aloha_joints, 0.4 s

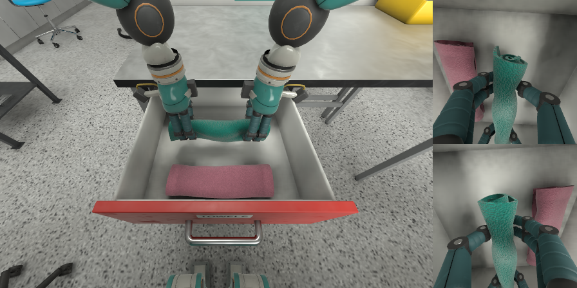R joints 94 32 -121 87 98 -37 -111, 430 -85 722, -2 10 -100, -100 0 2, 22, tips 0 -22 145, 12 17 146, -12 18 147. L joints 93 30 -119 85 100 -38 -112, 431 68 723, -3 -11 -99, 100 0 -3, 18, tips 0 20 146, 12 -16 147, -12 -16 147. Torso joints 483. Base. Head 0 56. Camera 179 0 1027, 56 0 -83, 0 -100 0
[1.627, 0.530, -2.077, 1.486, 1.746, -0.664, -1.961, 0.15, 0.000, 0.020, 0.146, 0.012, -0.016, 0.147, -0.012, -0.016, 0.147, 1.640, 0.558, -2.110, 1.526, 1.707, -0.642, -1.933, 0.18, 0.000, -0.022, 0.145, 0.012, 0.017, 0.146, -0.012, 0.018, 0.147, 0.483, 0.000, 0.000, 0.000, 0.001, 0.978]

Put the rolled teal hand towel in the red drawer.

[1.571, 0.500, -2.069, 1.423, 1.743, -0.662, -1.991, 0.13, 0.000, 0.018, 0.145, 0.012, -0.015, 0.147, -0.012, -0.015, 0.147, 1.580, 0.528, -2.098, 1.458, 1.713, -0.644, -1.972, 0.16, 0.000, -0.021, 0.145, 0.012, 0.016, 0.146, -0.012, 0.017, 0.147, 0.483, 0.000, 0.000, 0.000, 0.002, 0.977]
